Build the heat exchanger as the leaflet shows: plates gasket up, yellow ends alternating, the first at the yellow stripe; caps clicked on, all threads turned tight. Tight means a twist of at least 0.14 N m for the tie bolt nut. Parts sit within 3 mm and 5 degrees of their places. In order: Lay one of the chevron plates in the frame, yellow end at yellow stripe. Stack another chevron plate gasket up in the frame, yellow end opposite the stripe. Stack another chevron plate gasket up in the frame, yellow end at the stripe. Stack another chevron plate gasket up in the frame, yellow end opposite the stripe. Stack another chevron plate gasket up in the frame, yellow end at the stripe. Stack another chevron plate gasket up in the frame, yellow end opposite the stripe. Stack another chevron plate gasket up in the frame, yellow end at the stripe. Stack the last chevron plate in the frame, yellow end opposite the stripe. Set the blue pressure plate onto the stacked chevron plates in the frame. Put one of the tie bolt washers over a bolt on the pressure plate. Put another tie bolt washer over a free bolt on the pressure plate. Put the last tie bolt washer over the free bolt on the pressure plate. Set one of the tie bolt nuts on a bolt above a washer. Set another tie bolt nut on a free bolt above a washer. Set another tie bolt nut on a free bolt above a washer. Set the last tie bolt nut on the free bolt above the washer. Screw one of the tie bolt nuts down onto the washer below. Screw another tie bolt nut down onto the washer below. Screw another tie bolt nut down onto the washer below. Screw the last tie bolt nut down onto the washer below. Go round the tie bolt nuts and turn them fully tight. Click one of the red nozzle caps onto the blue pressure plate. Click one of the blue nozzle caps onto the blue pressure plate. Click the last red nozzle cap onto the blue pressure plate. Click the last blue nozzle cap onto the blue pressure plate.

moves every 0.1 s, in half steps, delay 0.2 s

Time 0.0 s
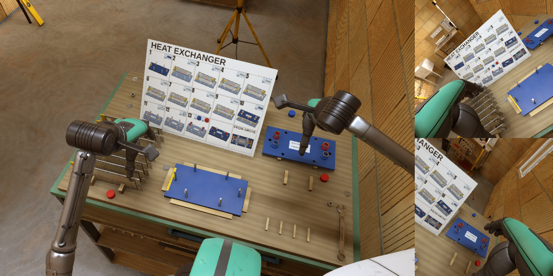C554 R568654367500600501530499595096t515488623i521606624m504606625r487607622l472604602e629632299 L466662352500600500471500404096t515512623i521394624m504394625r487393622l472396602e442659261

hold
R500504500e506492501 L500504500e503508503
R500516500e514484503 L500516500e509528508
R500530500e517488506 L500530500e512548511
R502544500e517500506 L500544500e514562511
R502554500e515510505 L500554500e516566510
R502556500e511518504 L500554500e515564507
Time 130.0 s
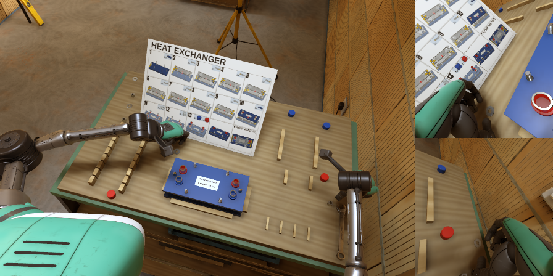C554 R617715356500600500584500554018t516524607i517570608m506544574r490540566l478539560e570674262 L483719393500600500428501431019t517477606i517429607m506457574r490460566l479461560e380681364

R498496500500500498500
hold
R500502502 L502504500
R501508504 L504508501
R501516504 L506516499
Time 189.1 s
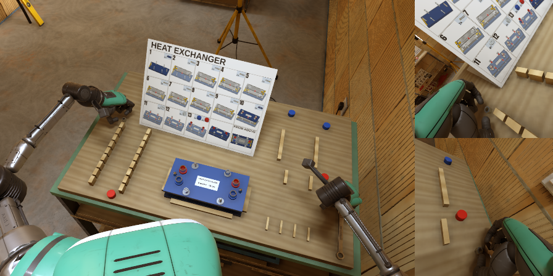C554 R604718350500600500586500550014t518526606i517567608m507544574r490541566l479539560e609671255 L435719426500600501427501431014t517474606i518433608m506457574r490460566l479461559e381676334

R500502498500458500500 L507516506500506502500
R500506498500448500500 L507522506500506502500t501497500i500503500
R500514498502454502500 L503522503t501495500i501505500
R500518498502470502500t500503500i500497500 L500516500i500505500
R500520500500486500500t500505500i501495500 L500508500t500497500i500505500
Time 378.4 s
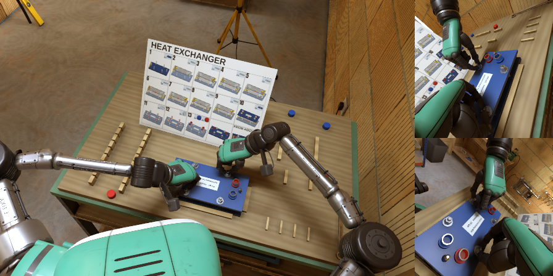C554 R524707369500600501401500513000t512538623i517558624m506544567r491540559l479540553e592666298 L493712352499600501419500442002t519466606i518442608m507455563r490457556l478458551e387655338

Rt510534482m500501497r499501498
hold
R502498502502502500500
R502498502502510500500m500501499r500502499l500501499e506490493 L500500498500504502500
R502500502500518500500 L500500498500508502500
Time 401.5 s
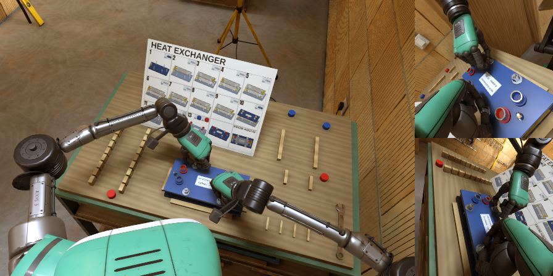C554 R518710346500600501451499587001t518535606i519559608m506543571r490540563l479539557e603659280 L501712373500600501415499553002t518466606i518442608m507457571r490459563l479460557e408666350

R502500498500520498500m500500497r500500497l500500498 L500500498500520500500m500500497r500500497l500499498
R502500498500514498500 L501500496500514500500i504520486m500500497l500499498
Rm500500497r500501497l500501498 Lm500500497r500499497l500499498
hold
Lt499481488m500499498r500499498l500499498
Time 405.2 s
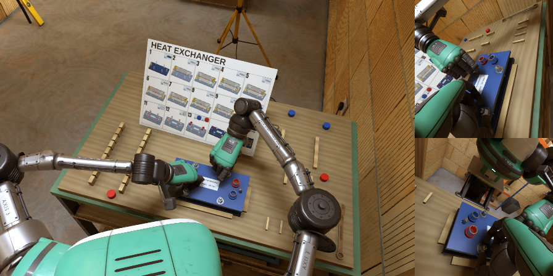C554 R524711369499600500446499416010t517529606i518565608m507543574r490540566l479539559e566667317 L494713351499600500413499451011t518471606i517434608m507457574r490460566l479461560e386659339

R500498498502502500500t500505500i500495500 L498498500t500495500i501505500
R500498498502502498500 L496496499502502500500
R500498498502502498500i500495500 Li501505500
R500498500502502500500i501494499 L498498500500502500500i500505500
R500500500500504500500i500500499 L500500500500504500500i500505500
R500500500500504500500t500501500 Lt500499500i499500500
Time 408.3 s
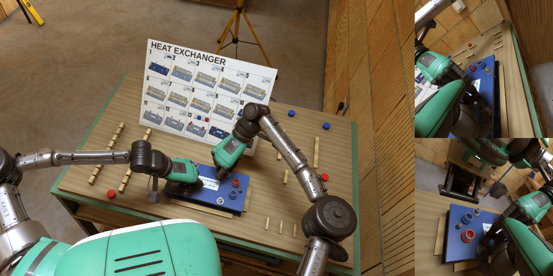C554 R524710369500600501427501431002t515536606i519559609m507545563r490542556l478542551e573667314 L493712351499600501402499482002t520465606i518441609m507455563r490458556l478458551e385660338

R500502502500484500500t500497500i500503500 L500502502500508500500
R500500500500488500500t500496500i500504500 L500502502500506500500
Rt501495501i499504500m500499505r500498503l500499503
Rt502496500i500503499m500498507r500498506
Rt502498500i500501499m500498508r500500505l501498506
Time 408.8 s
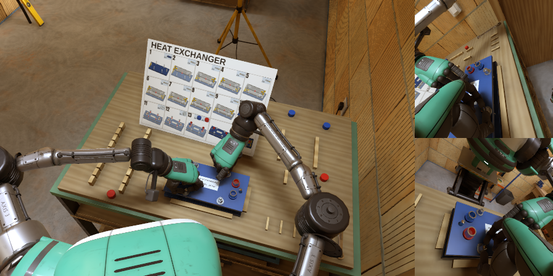C554 R524711369500600501436501424006t515533606i518563609m507545563r490542556l478542551e570667315 L494712351499600501401499488002t521465606i518441609m507455563r490457556l478458551e385661338

Rt502499500m500500506r500500503
Rr500500502l500500503
Rm500501502r500500502l500500502
R502500500m500500502r500500502l500500502
Rr500500502 Lt497481487i505521485
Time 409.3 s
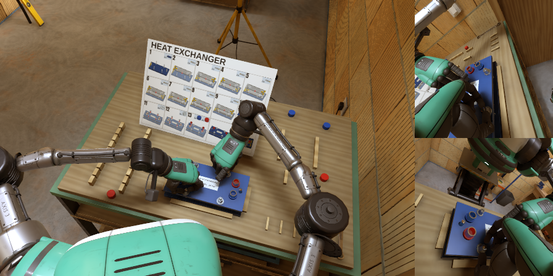C554 R524710369499600501436500423011t517529606i518565608m507544573r490541563l478540558e570667316 L494712351499600501401499488002t521466606i518441609m507455563r490457556l478458551e385661338

Rr500500502
R500500502
Rr500499501
hold
R500498500 L500502502500502500500
R500494500 L500502502500504500500
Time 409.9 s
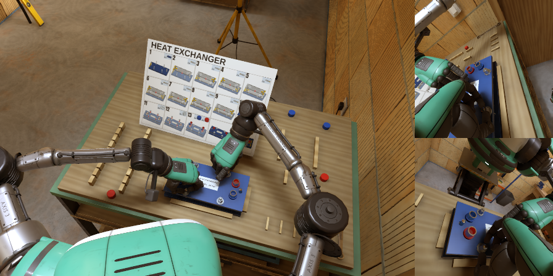C554 R524710369499600501436500423010t517529606i518565608m507543574r490540566l479539559e570667316 L494712351499600501401499488002t521466606i518441609m507455563r490457556l478458551e385661338

R500490500 L500502502500506500500
R500486500 L500502500500506500500
R500484500 L500502500500506500500
R500484500 L500502500500506500500
R500486500 L500502500500506500500
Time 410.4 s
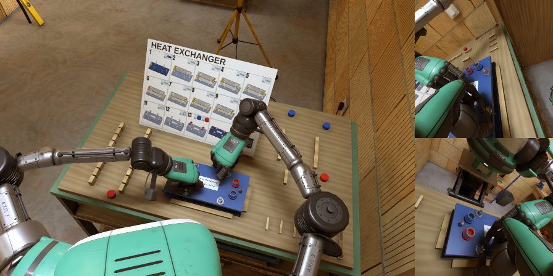C554 R524708369499600501436500423010t517529606i518565608m507543574r490540566l479539559e570667316 L494712351499600501400500491002t521466606i518441609m507455563r490457556l478458551e385661338

R500490500
hold
L500504500500502500500
Lt496481488
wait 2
L500500500500500500500
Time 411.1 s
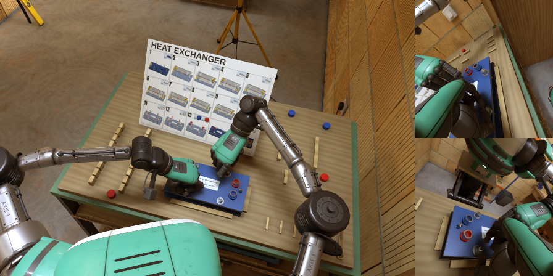C554 R524706369499600501436501423010t517529606i518565608m507543574r490540566l479539559e570666316 L494712351499600501400500494003t521466606i518441609m507455563r490457556l478458551e386661338

hold
hold
hold
L500500500500500500500
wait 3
L500500500500496500500t498486492i503516490
L500502502500490500500t499496498i501505498
L500502502500482500500t500501500i500499500
L498502500498472500500t500502500i499498500
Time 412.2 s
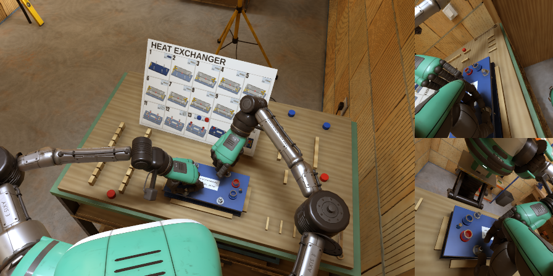C554 R524706369499600501436500423010t517529606i518565608m507543574r490540566l479539559e570666316 L494712351499600501400499490003t520466607i519441609m507455563r490457556l478458551e385661338

L498502500498458500500t500502500i499497500
L498500500500450500500t498497499i501504498m499501512r500503510l501503508
L498498500502460500500t498489495i502512494m500502509r500502508l501502507
L500498498500476500500t500482491i504517490m500501504r500501503l501501503
L500500498500490500500t502480488i504520487m500500497r500500497l501499498
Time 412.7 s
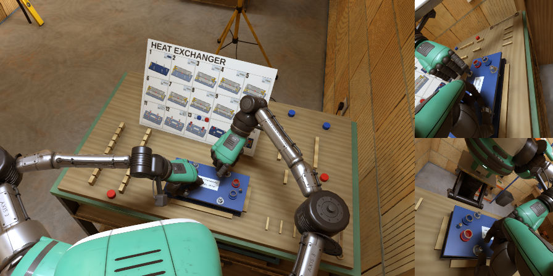C554 R524706369499600501436500423010t517529606i518565608m507543574r490540566l479539559e570666316 L493712351499600501409499459002t519466606i518441608m506456569r490459561l479461555e385660338

Lr500500497
L500500500500502500500m500500497r500500497l500499498
L500500500500504500500m500500497r500499497l500500498
L500500500500506500500m500500497l500500498
L500500500500508500500
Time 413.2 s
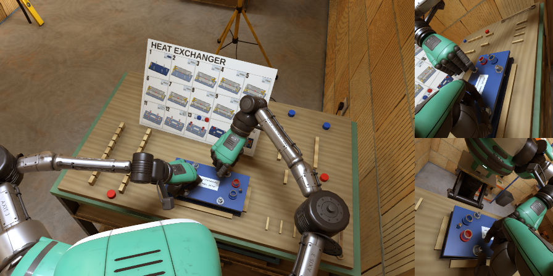C554 R524706369499600501436500423010t517529606i518565608m507543574r490540566l479539559e570666316 L493712351499600501412500453001t518465606i518441609m506457567r490459560l479460554e386660338

L500500500500514500500m500499498r500499498l500499498
L502500500500522500500e497494497
L502500500500526500500
L502500498500524500500m500499499r500499499l500499499
L502500498500520500500
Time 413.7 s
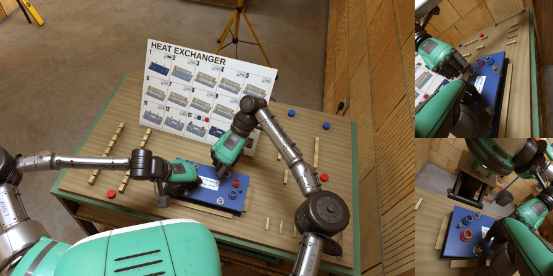C554 R524706369499600501436500423010t517529606i518565608m507543574r490540566l479539559e570665316 L493712351499600501406499465001t520465606i518441609m506456564r490458557l478459551e385659338

L502502498500516500500
hold
hold
hold
L502502498500504500500
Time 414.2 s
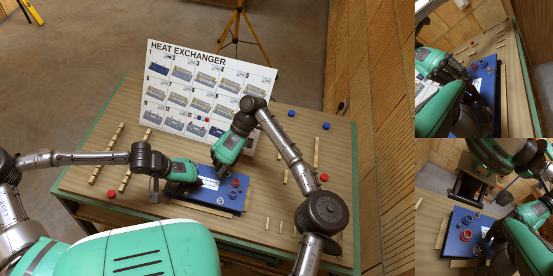C554 R524706369500600501436500423010t517529606i518565608m507543574r490540566l479539559e570665316 L493712351499600501403499478002t521465607i518441609m506455563r490457556l478458551e385660338

L502502498500508500500
L502502498500510500500
L502502498500508500500
L502502498500506500500
L502502498500506500500
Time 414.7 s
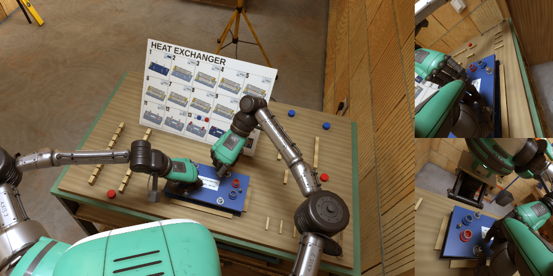C554 R524706369500600501436500423010t517529606i518565608m507543574r490540566l479539559e570665316 L493712352499600501402500482002t522465607i518441609m506455563r490457556l478458551e385660338

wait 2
L500500500500500500500
hold
Lt498480487i505520484
hold
Rt500498500i500502500 Lt499483489i504518487
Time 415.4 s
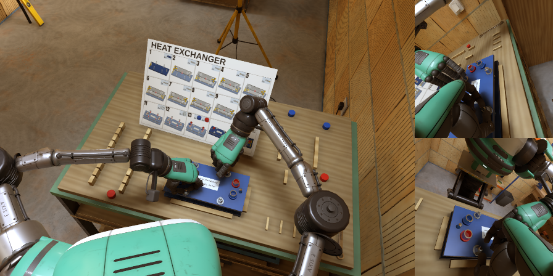C554 R524706369499600501436500423010t517529606i518565608m507543574r490540566l479539559e570665316 L493712352500600501401500484002t522465607i518441609m506455563r490457556l478458551e385661338

R512492501500512500500t499492500i499507500 Lt499492496i502508495
R526480502500528500500 Lt500501500i500500501
R553468503500554500500 Li500499500
R575462504500578498500e582488444 Lt500502500i500498500
R591466503500596500500e597488420 L502494498t500503501i500497499
R598478502500602500500e593492409 L502486498t500505501i499495500m500500501
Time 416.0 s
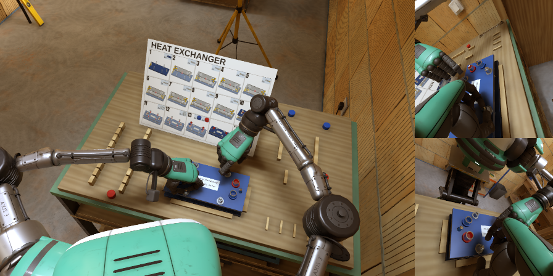C554 R532701370500600501417501444021t516521606i517572608m507543574r490540566l479539559e581664308 L493712352500600501401500485004t522466607i518440610m506455563r490457556l478458551e385661338

R600490503500604500500e584498401 L500480498t498506501i499495499m500501505r500502504l500501501
R597496504500604500500e570498402 L498476498t496503499m500502507r500501504l501502505
R597500504500606500500e557496404 L498482500t496500499i500499499m500502508r500500505l500502504
R597498504500606498500 L500490500m500500506r500501505l501501506
R598500502500604498500 Lr500501505
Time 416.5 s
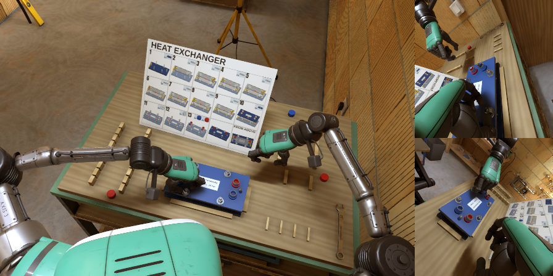C554 R555697371501600501403501525022t516521606i517572608m507543574r490540566l479539559e598663289 L493709351499600501401500485012t520472607i517435608m506456567r490459559l478459552e385660338

R597500504500604498500 Lm500499502r500502503l501501504
R597504506500604500500 Lr500500502l500500502
R595508506500602500500 Lm500500501l500500501
R589530505498596498500e506494473 Lr500500501
R583554503498590498500
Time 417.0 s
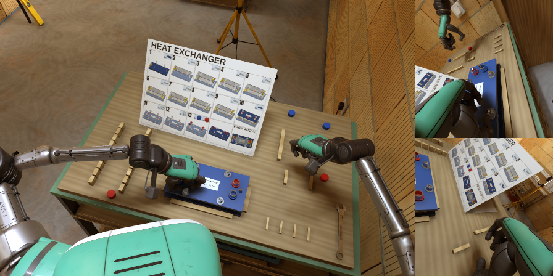C554 R583698372500600500473500596022t516521606i517572608m507543574r490540566l479539559e607662267 L494707351500600501401500485010t518471606i517434608m506456574r490460565l479461559e385659337

R571574503500578498500
R561586503500566498500
R542570503498546498500
R524544501498528498500
R508518500
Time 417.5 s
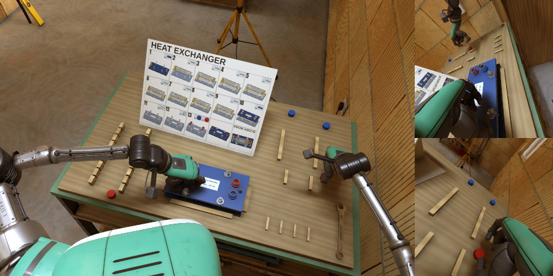C554 R602714372499600500542501591022t516521606i517572608m507543574r490540566l479539559e607664266 L494708351499600501401500485010t518471606i517434608m506456574r490460566l479461559e385659337

R502506498500504498500
hold
hold
R500506500
R500512498
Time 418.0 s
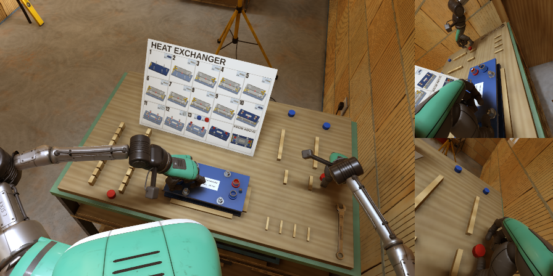C554 R604718372500600500550500587022t516521606i517572608m507543574r490540566l479539559e607665267 L493707351500600501401500485010t518471606i517434608m506456574r490460566l479461559e385659337

R500518498
R500522498502500500500t500503500i500497500
R500518498t501505500i501495500
R500510498i501495500
Ri501495500
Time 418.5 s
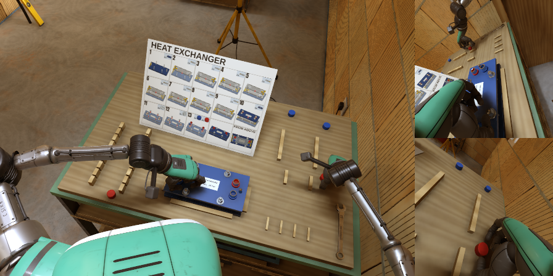C554 R605721372500600500550500587021t516521606i517572608m507543574r490540566l479539559e607666267 L493707351500600501401500485010t518471606i517434608m506456574r490460566l479461559e385659337

Rt500502500i500495500
Ri500495500
R500498500t500503500i500495500
R500490500t500500499i500499499
R496476499500496500500t500502499i500497498m500500498r500501498l500500499
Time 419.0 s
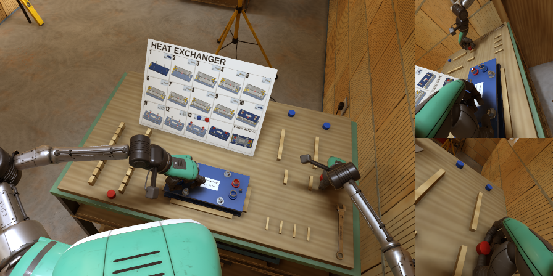C554 R605723372500600500550500587012t517527606i518564608m507543574r490540566l479539559e607666266 L493707351500600501401500485010t518471606i517434608m506456574r490460566l479461559e385659337

R484452499500488500500t500505498i501495497m500500497r500500497l501500497
R468430495500478500500m500500497r500500497
R449412491500464500500t501506498i501493497m500500497r500500497e503476488
R431410487500452500500m500500497r500500497l500500498e503476488
R411428485500438500500m500500497r500500497l500500498e500482492
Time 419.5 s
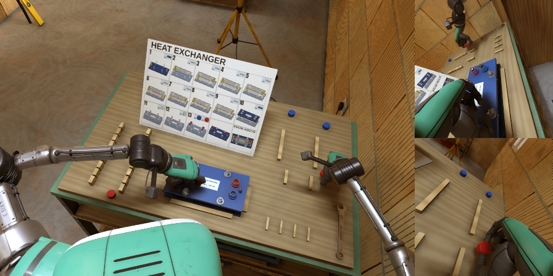C554 R600711372500600500539499592010t517528606i518563608m507543571r490540563l479539557e608663264 L494707351500600501401500485010t518471606i517434608m506456574r490460566l479461559e385659338

R395454484500424502500m500500497r500500497l500500498
R381476481500414502500m500500497r500500497l500501498
R372498477498408502500
R368500478500406502500m500500497r500501498l500501498
R367502480499406504500e487500550
